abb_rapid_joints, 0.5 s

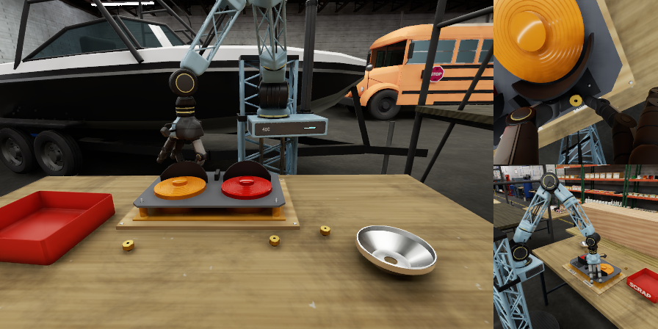R joints 14 31 -37 124 32 35 57, 433 -374 69, 0 -1 -100, -65 -76 0, 31, tips 0 -28 176, 30 124 157, 0 26 178, -30 124 157. Torso joints 528. Base. Camera 1264 -262 341, -95 10 -31, 11 99 -1
MoveAbsJ [14.1,30.8,-36.9,123.8,32.4,34.7,56.5], vmax, fine, tool0;
g_MoveTo 30.8;
Set_thumb [0.0,-28.4,175.7];
Set_index [30.3,124.4,157.3];
Set_middle [0.0,25.6,178.2];
Set_ring [-30.3,124.4,156.7];
Set_torso [527.9];
Set_base [0.0,0.0,0.0];

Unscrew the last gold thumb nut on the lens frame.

MoveAbsJ [14.5,30.7,-36.5,123.8,32.2,34.5,55.4], vmax, fine, tool0;
g_MoveTo 19.0;
Set_thumb [0.0,-22.5,175.7];
Set_index [30.3,123.6,158.2];
Set_middle [0.0,18.6,178.2];
Set_base [0.1,0.0,0.0];
